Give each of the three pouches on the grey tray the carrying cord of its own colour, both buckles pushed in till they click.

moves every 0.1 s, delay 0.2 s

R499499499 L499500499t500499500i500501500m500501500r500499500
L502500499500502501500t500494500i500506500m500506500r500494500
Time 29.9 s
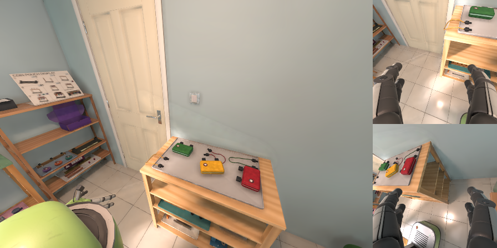C528 R676636284482566573588544482126t518426647i518574647m482574647r482426647e612601225 L389655345507565576599504488126t518574647i518426647m482426647r482574647e448644267 E528527

R498500500500499499500 L506499499500506504500t500488500i500512500m500512500r500488500
R496500501500497497500e498506502 L514499499500513508500t500489500i500512500m500512500r500488500
R494500502499496495500 L522498499501520512500t500491500i500511500m500511500r500489500
R493500504499495494500 L528498499501526515500t500494500i500511500m500511500r500489500
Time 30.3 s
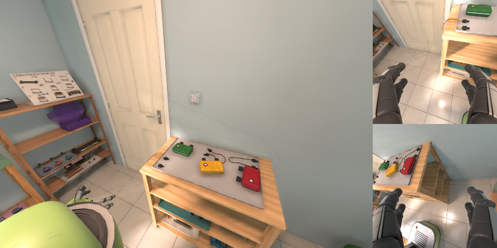C528 R676636284482566573589542484126t518426647i518574647m482574647r482426647e612602225 L392654345509565575597510479110t518563647i518437647m482437647r482563647e449644267 E528527

R492499505499493492500 L531497499502529517500t500495500i500511500m500511500r500489500
R489501506498490490500 L532498499503529517500t500495500i500511500m500511500r500489500
R488502507498489488500 L533498498503529516500t500493500i500511500m500511500r500489500
R486502508498487486500 L533498499504530516500t500492500i500511500m500511500r500489500
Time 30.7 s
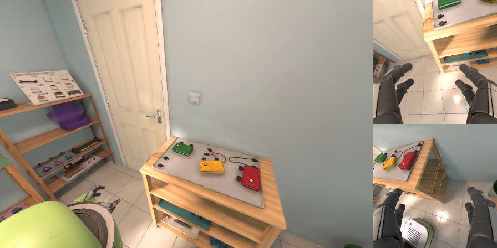C528 R673636286482570569594532492126t518426647i518574647m482574647r482426647e609604227 L405652344522567571578532446090t518556647i518449647m482449647r482551647e452644266 E528527

R484502509498485485500 L532498499505530516500t500491500i500512500m500512500r500488500
R483502511498483484500 L532498499506530515500t500491500i500512500m500512500r500488500
R481503512497482482500 L532498499506530515500t500491500i500510500m500510500r500490500
R479503513497480481500 L532499499507530514500t500492500i500505500m500505500r500495500
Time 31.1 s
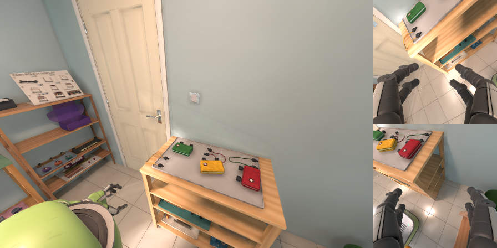C528 R667637290484576564599511511126t518426647i518574647m482574647r482426647e605607230 L420652344534569564540551424067t518546647i518463647m482463647r482537647e454644265 E528527

R478503513497479480500 L532498499508530514500t500490500i500504500m500504500r500496500
R478503514497478480500 L532498499508530513500t500499499i500503499m500503499r500497499
R478504513497477480500 L532499498509530513500t500492499i500514497m500514497r500486497
R479504513497477480500 L532499498510530513500t500497500i500501500m500501500r500499500
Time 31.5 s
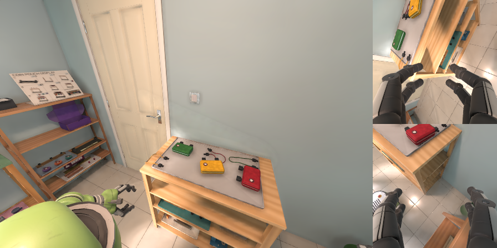C528 R659639296489582556590485540126t518426647i518574647m482574647r482426647e598613234 L434651343545571554494563423051t518536647i518469647m482469647r482531647e456643265 E528527

R479504513497478480500 L532499499510530512500t500495501e505494497
R478504514497478480500e484518509 L533498499510530511500t500498500e505489496
R478504514497477480500e485519509 L532499499511530511500e505487496
R478505513496477481500 L532499499512530510500e504490497
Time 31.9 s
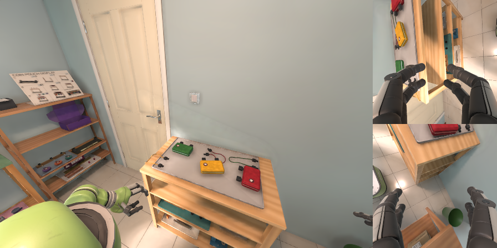C528 R651642301497587550565464567126t518426647i518574647m482574647r482426647e591620237 L448652342553573543452568444044t518531647i518471647m482471647r482529647e459642263 E528527

R478504513496477481500 L533498499512530509500i500499500m500499500r500501500e503490497
R477505513496477481500 L533499498512530509500e503490498
R477505513496477481500 L532499498513531509500e501492499
R478504513496477481500 L532499499514531508500e500493500
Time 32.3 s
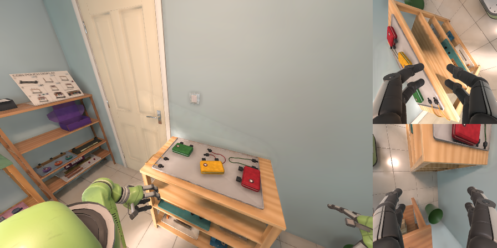C528 R642645307506589545528455585126t518426647i518574647m482574647r482426647e584628240 L462652341559575532426565482045t518531646i518470647m482470647r482530647e460638262 E528527

R478504513496477481500 L532499499514530507500
R478504514496477481500 L533499499514530506500
R499499499500500500500 L499500499500500500500
hold
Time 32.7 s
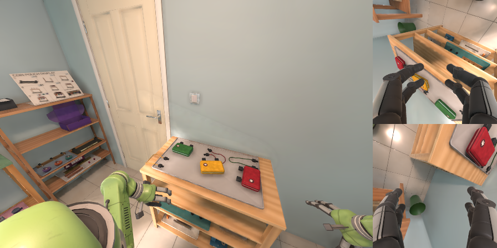C528 R634647313516589543487459590126t518426647i518574647m482574647r482426647e577634242 L476651341562576520422556528045t518531646i518470647m482470647r482530647e460637263 E528527

hold
hold
hold
L499499501500500500500
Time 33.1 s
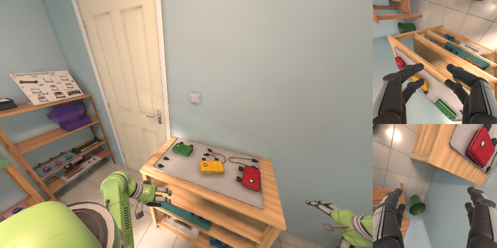C528 R635646311514589543497457590126t518426647i518574647m482574647r482426647e578632242 L472651341561576523421558517045t518531646i518470647m482470647r482530647e460636262 E528527

R498500501499501500500 L500500507501503500500
R497500501498501499500 L502500514503507501500
R495501502496502498500 L508502522507515503500
R492502504494503498500 L515503526510521504500
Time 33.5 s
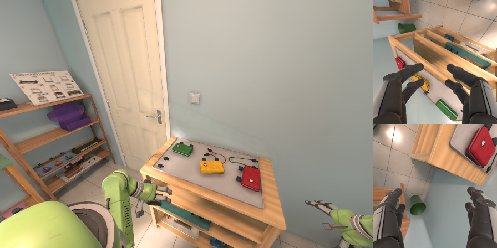C528 R635646312515590541497458591126t518426647i518574647m482574647r482426647e578632242 L473652345562576521421557524045t518531646i518470647m482470647r482530647e459636265 E528527

R489504506491504497500 L524503523512526504500
R487505507489504495500 L531503516513529504500
R486505508489504494500 L536503505514531504500
R486505508489505493500e494499509 L538503495514531503500e507497508
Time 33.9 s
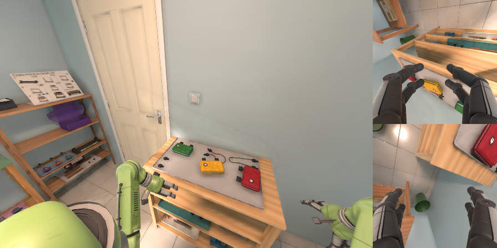C528 R631648314522593528501471596126t518426647i518574647m482574647r482426647e576631246 L484653353563577509435545561045t518531646i518470647m482470647r482530647e457637277 E528527

R486506507489505492500e488501517 L539503486514531502500e508496500
R485506507489504491500e487502516 L537503480514530502500e508498496
R485507507490504490500e486503515 L535503481514531501500e508499499
R485505508491504489500e486502513 L533503487513531500500e508497505
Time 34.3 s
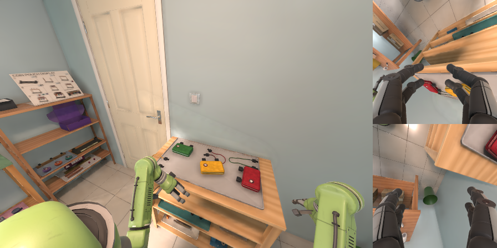C528 R626651317532594514504484599126t518426647i518574647m482574647r482426647e571631252 L498655348562579498464531588045t518531646i518470647m482470647r482530647e460637278 E528527

R485505508492503489500e485503512 L532504495513531499500e509496513
R487505508493502489500e486503509 L531503501513531499500e510495518
R489505506494502490500 L530502503512529498500e511495520
R491504503495501492500 L527502502511525498500e511494518
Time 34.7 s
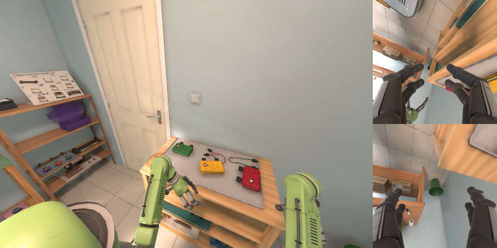C528 R621653320547588501507495600126t518426647i518574647m482574647r482426647e565632256 L512657345558580486506513599045t518531646i518470647m482470647r482530647e464635283 E528527

R494502502497501495500 L519502501508518498500
R496501500499500497500 L512500500505511499500
R498500499 L505499499502505499500
hold
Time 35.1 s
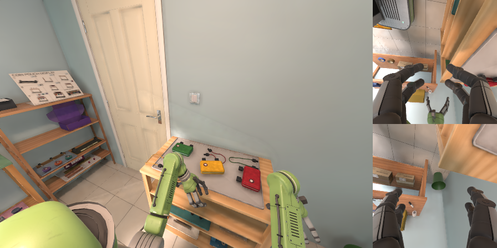C528 R618654321554584496508500600126t518426647i518574647m482574647r482426647e562633257 L520658345555581479535501594045t518531646i518470647m482470647r482530647e467633288 E528527

hold
hold
hold
hold
hold
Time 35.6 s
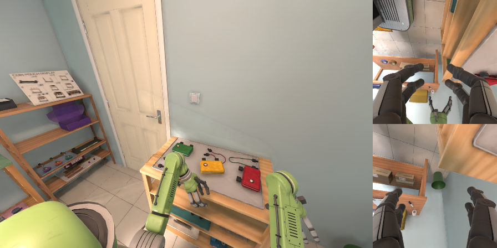C528 R618654321554584496508500600126t518426647i518574647m482574647r482426647e562633257 L520658346555581479535501594045t518531646i518470647m482470647r482530647e467633288 E528527

R500499498 L499499498
hold
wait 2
B501502500
B504508501
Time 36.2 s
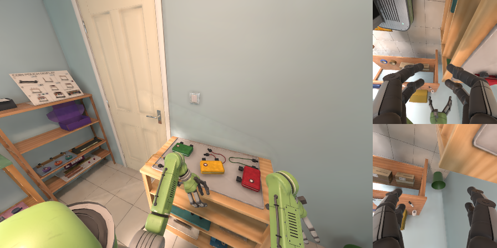C528 R618654321554584496508500600126t518426647i518574647m482574647r482426647e562633257 L520658345555581479535501594045t518531646i518470647m482470647r482530647e467633288 E528527

B509516502
B514525503
L497501503500500500500 B518534503
B522542504
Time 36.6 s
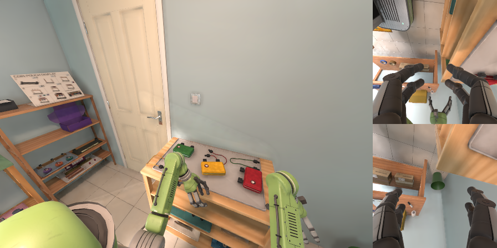C528 R618654322554584496508499600126t518426647i518574647m482574647r482426647e561633259 L520657346555581479535500594045t518531646i518470647m482470647r482530647e466633290 E528527

B526549505
B528554506
B530558506
B532561506
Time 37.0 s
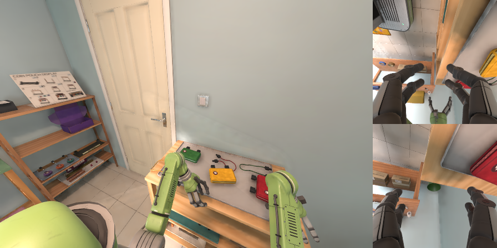C528 R618654321554584496508500600126t518426647i518574647m482574647r482426647e561633258 L520658346555581479535500594045t518531646i518470647m482470647r482530647e467633289 E528527

B534563507
B534564507
B534563507
B533562507
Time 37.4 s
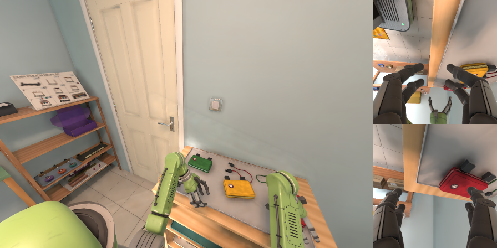C528 R618654321554584496508500600126t518426647i518574647m482574647r482426647e562633257 L520658346555581479535500594045t518531646i518470647m482470647r482530647e467633288 E528527

B531559506
B529555506
B526550505
B523543505
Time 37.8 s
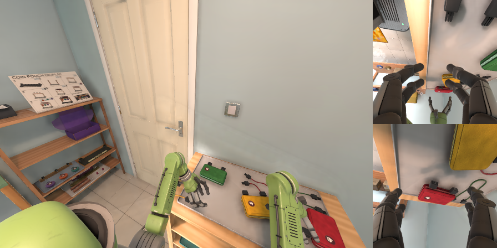C528 R618654321554584496508500600126t518426647i518574647m482574647r482426647e562633256 L520658345555581479535501594045t518531646i518470647m482470647r482530647e468633287 E528527

B519535504
B515527503
B510518502
B505510501
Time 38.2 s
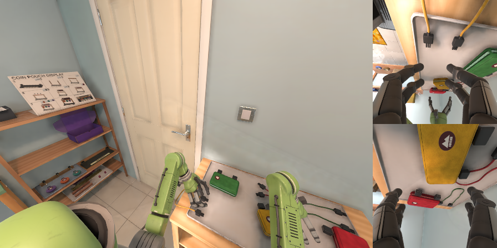C528 R619654320554584496508500600126t518426647i518574647m482574647r482426647e563633254 L521658345555581479535501594045t518531646i518470647m482470647r482530647e469633286 E528527

hold
hold
hold
hold
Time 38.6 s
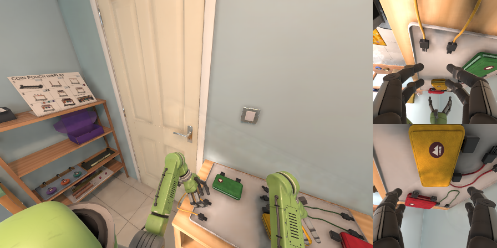C528 R618654321554584496508500600126t518426647i518574647m482574647r482426647e562633257 L520657345555581479535500594045t518531646i518470647m482470647r482530647e467633288 E528527

hold
hold
hold
hold
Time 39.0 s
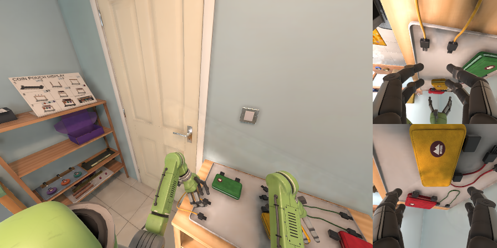C528 R618654321554584496508500600126t518426647i518574647m482574647r482426647e562633257 L520658346555581479535501594045t518531646i518470647m482470647r482530647e467633288 E528527

hold
hold
E497501
E480510
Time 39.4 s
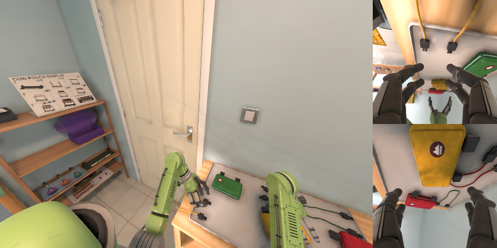C528 R618654321554584496508500600126t518426647i518574647m482574647r482426647e562633257 L520658346555581479535500594045t518531646i518470647m482470647r482530647e467633288 E528527

E450524
E415542
E385556
E368565
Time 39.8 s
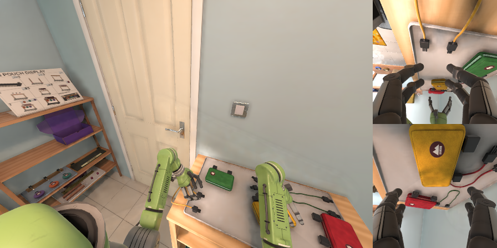C532 R602652339554584504492500600126t518426647i518574647m482574647r482426647e556632267 L502656348558581488520500598045t518531646i518470647m482470647r482530647e458631283 E519532

E367565
E382558
E412543
hold
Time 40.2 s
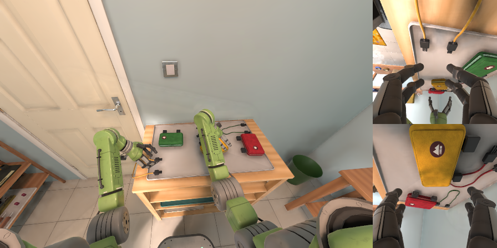C547 R531647379544584531443500582126t518426647i518574647m482574647r482426647e528626293 L440650335556581519467500595045t518531646i518470647m482470647r482530647e435625257 E489547

hold
hold
hold
hold
